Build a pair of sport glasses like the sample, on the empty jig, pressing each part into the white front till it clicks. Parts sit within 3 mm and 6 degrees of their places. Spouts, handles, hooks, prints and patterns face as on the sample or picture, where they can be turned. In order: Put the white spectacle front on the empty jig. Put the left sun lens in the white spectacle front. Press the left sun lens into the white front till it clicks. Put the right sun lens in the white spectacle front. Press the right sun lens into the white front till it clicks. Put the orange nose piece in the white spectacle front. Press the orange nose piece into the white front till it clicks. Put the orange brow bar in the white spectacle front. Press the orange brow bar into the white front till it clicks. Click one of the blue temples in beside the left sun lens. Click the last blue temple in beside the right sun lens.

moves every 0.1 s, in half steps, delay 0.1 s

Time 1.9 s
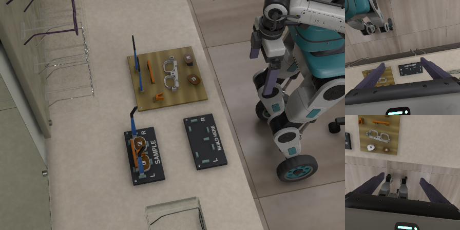C556 R527768569500600500483500598128e551713639 L559764466500600500518500402128e632707453

hold
B505500498
B518500493
B533500486
B545499481
B550499479
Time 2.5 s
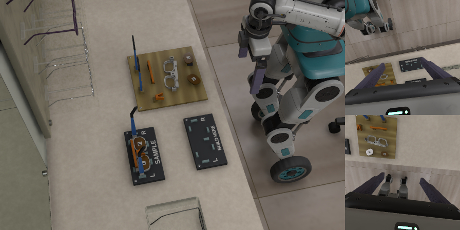C556 R518768570500600500486500599128e545713640 L546764466500600500515500401128e622707451

L498500502 B547499480
L502498500 B538499483
B524500489
hold
hold
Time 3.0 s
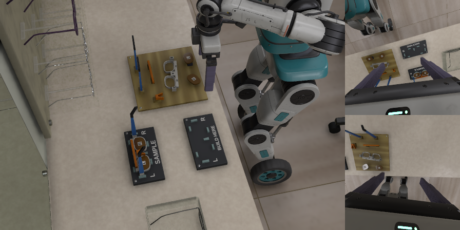C556 R496768575501600500492500600128e527713643 L518764469501600500509500400128e591707450

hold
hold
hold
hold
hold
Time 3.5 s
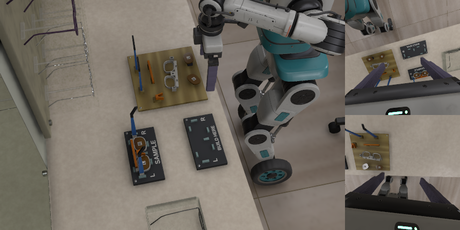C556 R498768575500600500491500600128e528713643 L520764469500600500509500400128e592707450

hold
hold
L498502496502504504500
L498502492506506506500e515510489
L497504488507508508500e521512487
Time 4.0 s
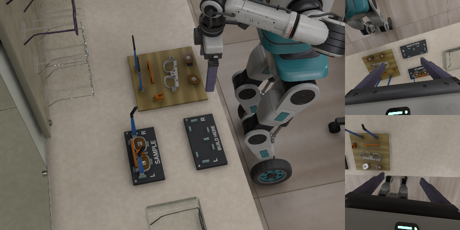C556 R498768575500600500491500600128e528713643 L519764469498600501507501400128e592708449

L495504486507512512500e525520483
L493506486509516517500e529526480
L491508485511520519500e532532476
L487510487513522523500e532540474
L483512491512526527500e534548472
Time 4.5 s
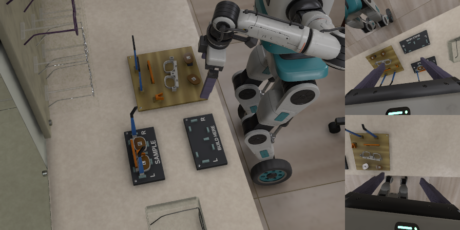C556 R498768575500600500491500600128e528713643 L518766465485598512491511401128e599714444

L478512495512530531500e532558470
L474512502512534535500e528564472
L467512512510536537500e522570473
L461508522510538541500e512574475
L458506535509540545500e503584476
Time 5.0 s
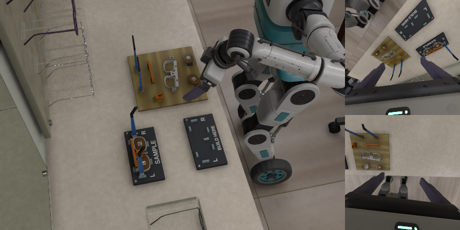C556 R498768575500600500491500600128e528713643 L510769466461587532456513411128e607731436

L457504547507538545500e495588480
L460500560508536539500e479584485
L468498568512530529500e467578490
Re500502500 L476502573515522517500e458570495
L483506575518516503500e450560499
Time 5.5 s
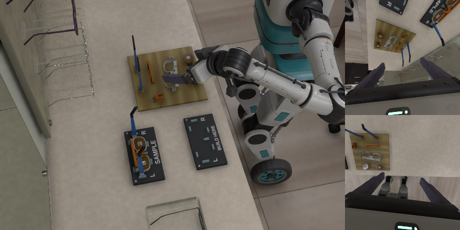C556 R498768575500600500491500600128e528713643 L499770483449565557426501433128e601757431

L492508574519510489500e442546504
L500516564518504473500e435534508
L502520558514498465500e431522512
L501520552511494459500e431512514
L499518546507494456500e429504518
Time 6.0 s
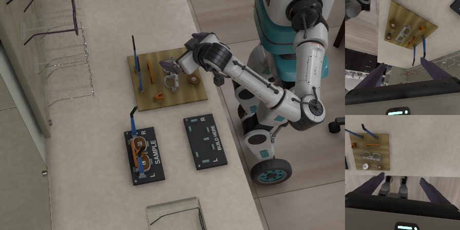C556 R498768575500600500491500600128e528713643 L499774500465565567427526437128e587766432

L497514544501492458500e427494522
L496512540492490461500e428482524
L496510536486490463500e430468526
L496506530484488465500e438462526
L497502522480486469500e442458529
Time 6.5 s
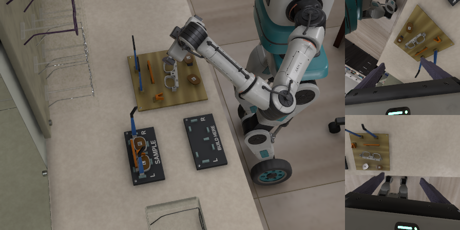C556 R498768575500600500491500600128e528713643 L498778511487578561448547429128e567762439

Re500500500 L499500516476484472500e448452531
L499496510471482476500e458448530
L498492502471480480500e462446532
L496488496471480484500e468446532
L496486492471480488500e474448530
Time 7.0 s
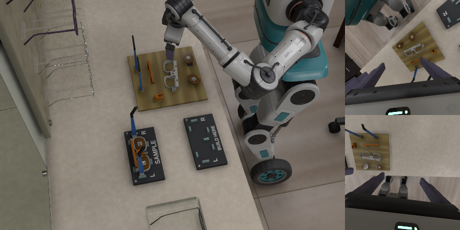C556 R498768575500600500491500600128e528713643 L497777514499592538473536411128e553749447

L497484490471478490500e480444531
L497482486472478492500e486450527
L497480484476480497500e490456525
L499482486478480499500e495460522
L499482486480482499500e497466520
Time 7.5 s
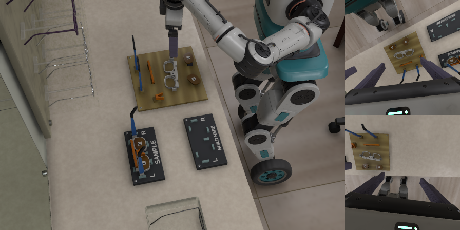C556 R498768575500600500491500600128e528713643 L496771510500599511496511401128e548733457

L499484488484486499500e497470518
L499488490488490499500
L500490492492492500500
L500494494
L500498498498498502500
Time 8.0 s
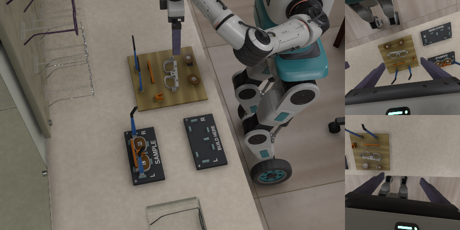C556 R498768575500600500491500600128e528713643 L496768507500600500506500400128e548728460

hold
L500500502500500500500
hold
R500500502
R503500510 L496502508e498492508
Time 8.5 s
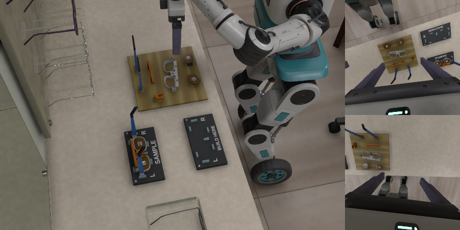C556 R498768575500600500491500600128e528713643 L496768507500600500507500400128e548728460

R511500525 L489506519e493486516
R519500551 L482518531e489488521
R528500574 L478534537500502500460e483498523
R531498584 L480554533500502500460e479514515
R531498582 L484576525502500500460e482528503
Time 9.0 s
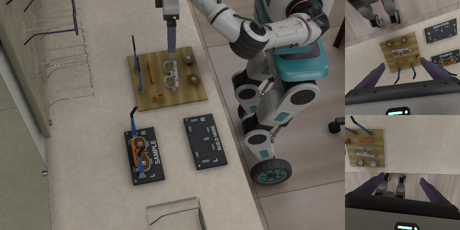C556 R504768590499600499491501600128e533714659 L491775515500600500505500400128e544727465

R524500564 L491598513e489538491
R516500539 L498610504500500500460
R507500516 L500612500500500500460
R502500504 L500610500502500500460
L500600500502500500460
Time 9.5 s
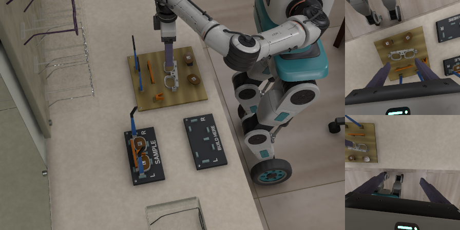C556 R508768600500600500491500600128e537716668 L490802517501600500506500400088e541737463

L502582500500500502460e496532494
L500558500e498516498
L500538500
L500520500
R500500500 L500508500
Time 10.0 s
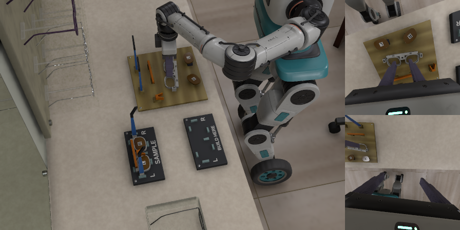C556 R508768600500600500491500600128e537716668 L491820517500600500506500400044e540745461

hold
hold
L500500500
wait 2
L500504500
L500508498
L500516498
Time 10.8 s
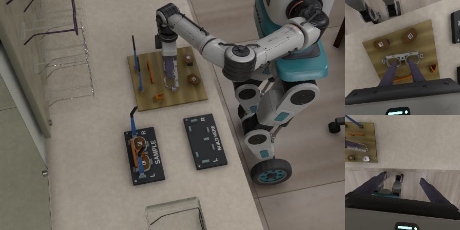C556 R508768600500600500491500600128e537716668 L491821517500600500506500400044e540746461

L500524498
L500520498
L500512500
L500506500
hold
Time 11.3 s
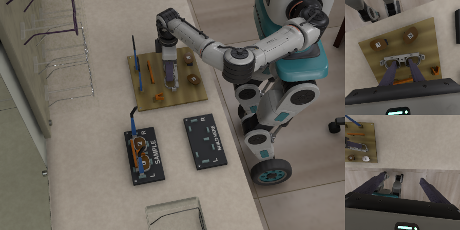C556 R508768600500600500491500600128e537716668 L491825516500600500506500400044e540748461

hold
L500500500500500500482
hold
hold
hold
hold
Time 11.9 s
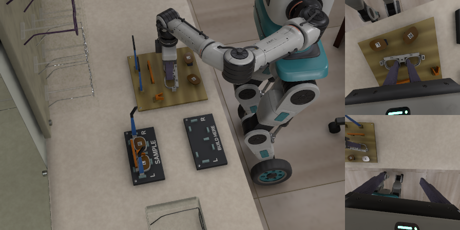C556 R508768600500600500491500600128e537716668 L491826516500600500506500400029e540748461

hold
L500482498500502500496
L500462496500506500500
L505446488500514500500
L509442479500526500500
L514458465500542500500
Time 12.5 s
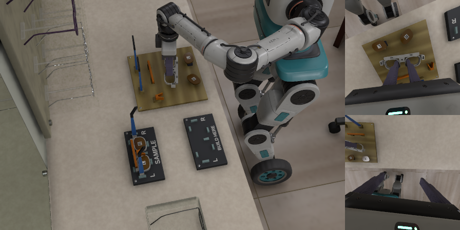C556 R508768600500600500491500600128e537716668 L491815514500600500494500400029e543744458

L519482453500556498500e530494470
L523496443498568498500e538500462
L526500435498578500500e543510459
L526500431500584500500e549510457
L528500432500586500500e553508459
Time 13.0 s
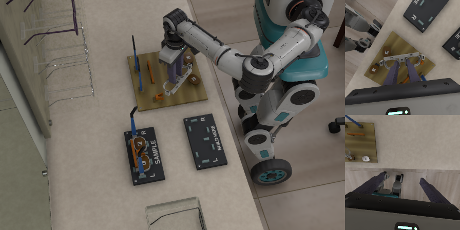C556 R508768600500600500491500600128e537716668 L497812500500600500440500420029e551745450

L530500432498586500500
L528500432498586500500
L528500430500586500500
L528500430500586500500
L528500432498588500500e554508475
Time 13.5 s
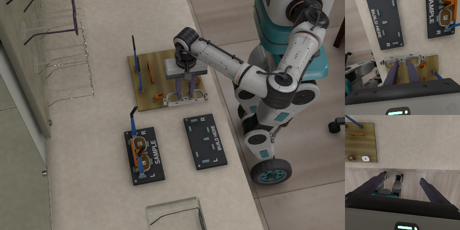C556 R508768600500600500491500600128e537716668 L506812478500600501400500499029e569749438

L528500432498588500500e551506479
L528500432500586500500e553508481
L528502432500586500500
L528500432498584500500
L526500435498582500500
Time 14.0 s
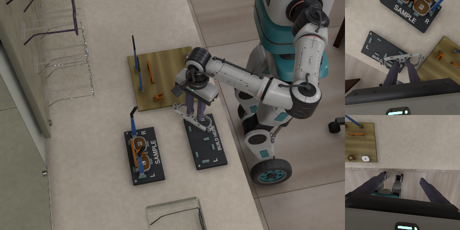C556 R508768600500600500491500600128e537716668 L514813459500600501431500572029e584752433

L523502443500574500500
L521506451500562500500
L516520463498546500500
L509532477498530500500
L505536488500516500500
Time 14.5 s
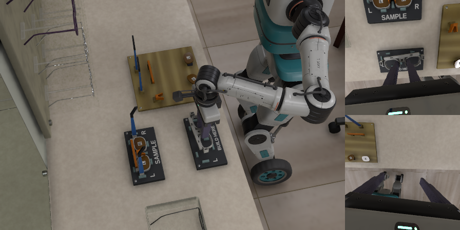C556 R508768600500600500491500600128e537716668 L519817447500600500476500597029e592754431

L502532494500508500500
L500520498
L500508500
hold
L500500500
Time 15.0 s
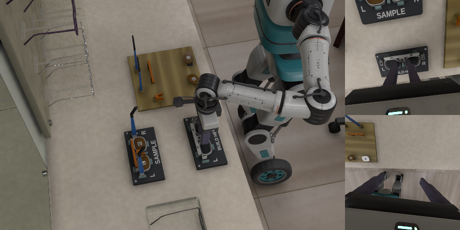C556 R508768600500600500491500600128e537716668 L519822446500600500480500598028e592755431

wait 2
L500502500
L502504502
L502510502
L502514500
L502512500
L500506500500500500512
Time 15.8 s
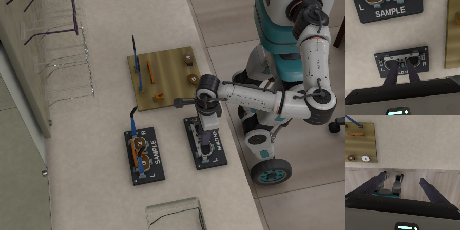C556 R508768600500600500491500600128e537716668 L519824447500600500480500598029e592755431

hold
hold
L500500500
hold
hold
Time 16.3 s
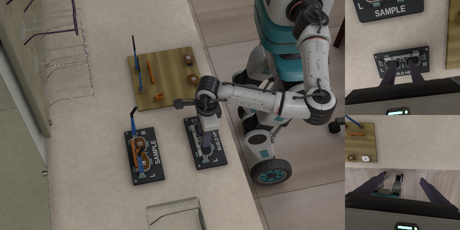C556 R508768600500600500491500600128e537716668 L519824447500600500480500598041e592756431

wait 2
L500484506500496500500
L497466514500492500500
L494450536500480500500
L492444560500468500505
L489460587500454500500e461480508
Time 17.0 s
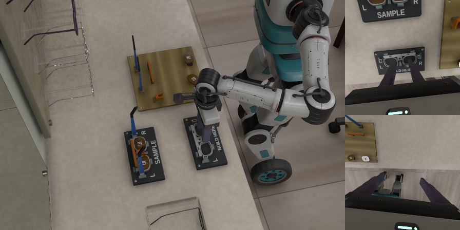C556 R508768600500600500491500600128e537716668 L519818451500600500472500596041e591755431

L485484607500442500500e447478511
L485496615502438500500e437482516
L487500619502436500500e429486522
L485500621502434500500e420484529
L483500621502432500500e415476539
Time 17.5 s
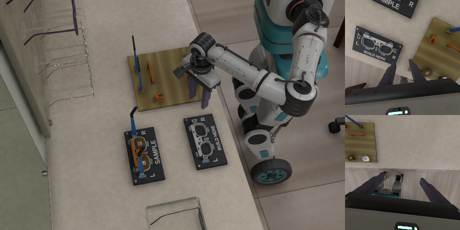C556 R508768600500600500491500600128e537716667 L515812479500600500427500569046e576750435

L485500619502434500500
L485500619502434500500
L485500619502434500500
L485502617502436500500
L486506603502442500500e431484572
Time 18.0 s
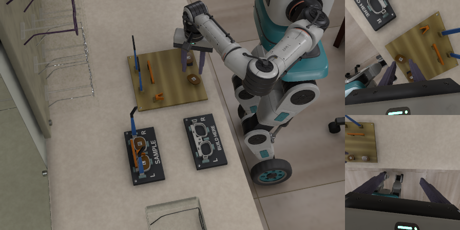C556 R508768600500600500491500600128e537716667 L511812513500600499401500512046e551744450

L489512587502452500500e446488565
L492520558502466500500
L496524532502480500500
L497518514
L500510504
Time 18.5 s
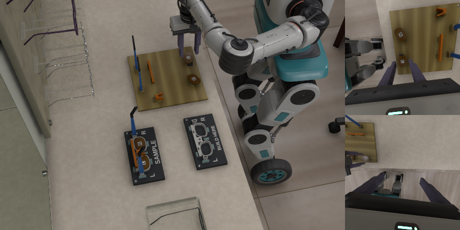C556 R508768600500600500491500600128e537716667 L508817534500600500404500473046e537743465

hold
hold
hold
L498504500
L500510500
